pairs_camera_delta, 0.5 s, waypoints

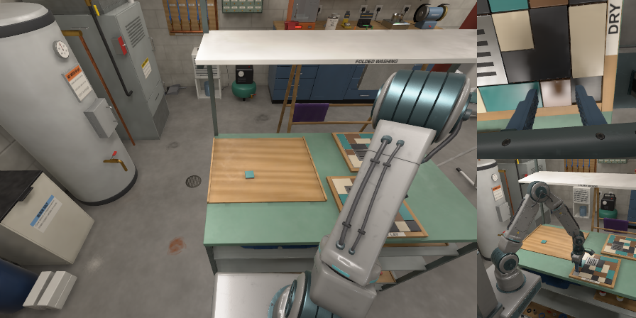R 428 205 754, 0 69 72, 2 72 -69, 48. Base. Camera 717, 0 -69 -72

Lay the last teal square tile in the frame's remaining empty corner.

position x=-2 y=-9 z=-8 rotation rx=+0.0 ry=-0.1 rz=-0.2 grip=-4 | base forward=+0 left=+0 turn_left=+0.0
